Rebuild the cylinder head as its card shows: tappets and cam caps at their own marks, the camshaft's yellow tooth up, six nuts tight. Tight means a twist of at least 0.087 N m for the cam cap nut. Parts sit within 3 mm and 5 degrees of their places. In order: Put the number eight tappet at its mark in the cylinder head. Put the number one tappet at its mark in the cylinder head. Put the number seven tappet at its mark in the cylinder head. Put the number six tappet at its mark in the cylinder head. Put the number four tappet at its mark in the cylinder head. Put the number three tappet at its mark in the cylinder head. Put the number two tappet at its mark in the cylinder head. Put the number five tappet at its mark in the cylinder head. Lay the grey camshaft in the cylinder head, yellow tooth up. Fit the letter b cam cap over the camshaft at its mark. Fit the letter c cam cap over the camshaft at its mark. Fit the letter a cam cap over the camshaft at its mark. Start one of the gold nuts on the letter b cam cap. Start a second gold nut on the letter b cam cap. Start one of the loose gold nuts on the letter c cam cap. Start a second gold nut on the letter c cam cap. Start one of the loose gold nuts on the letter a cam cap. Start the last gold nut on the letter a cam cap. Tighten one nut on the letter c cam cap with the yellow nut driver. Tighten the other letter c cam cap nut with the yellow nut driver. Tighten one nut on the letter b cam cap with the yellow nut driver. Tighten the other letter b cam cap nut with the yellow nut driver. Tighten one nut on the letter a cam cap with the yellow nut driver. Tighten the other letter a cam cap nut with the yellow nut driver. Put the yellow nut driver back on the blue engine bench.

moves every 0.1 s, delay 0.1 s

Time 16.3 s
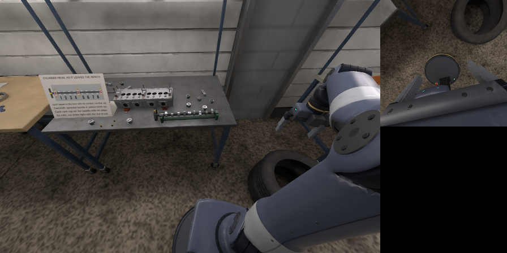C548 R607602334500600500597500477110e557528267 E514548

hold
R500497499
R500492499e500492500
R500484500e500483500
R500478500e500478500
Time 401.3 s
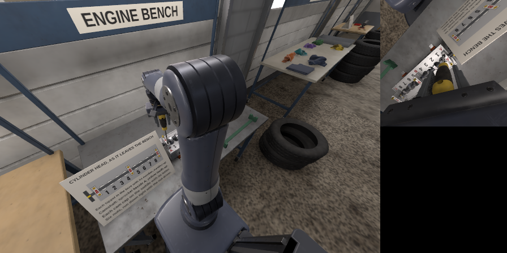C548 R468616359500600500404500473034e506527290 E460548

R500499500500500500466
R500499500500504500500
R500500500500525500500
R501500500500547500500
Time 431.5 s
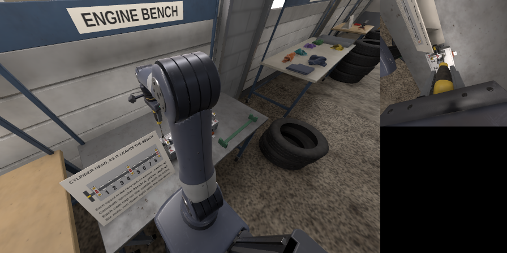C548 R459616370500600500443500582032e500529301 E460548

R501500499500559500500
R500500499499559500500
R500500500499561501500
R500500499499560501500
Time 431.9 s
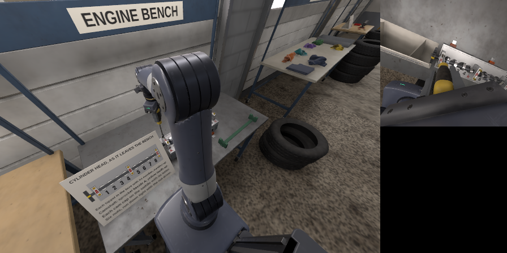C548 R459616370500600500528500596032e500529301 E460548

R500500499499559501500
R500500499499560501500
R500499500499560501500
R500499500500560501500
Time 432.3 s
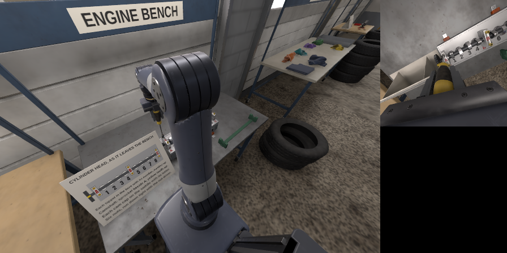C548 R459616370500600500592500538032e500529301 E460548

R500499499500561501500
R500499499500561501500
R500499500500559501500
R500499500500559501500
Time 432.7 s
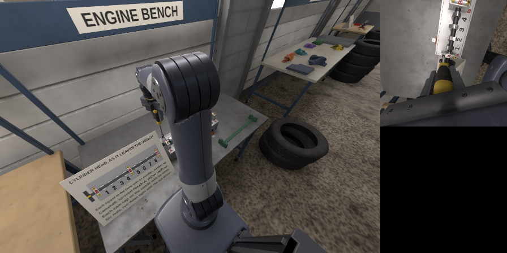C548 R459616369501600500581500441032e500529301 E460548

R500499500500559501500
R500499500500561501500
R500499500500560501500
R500499500500561501500
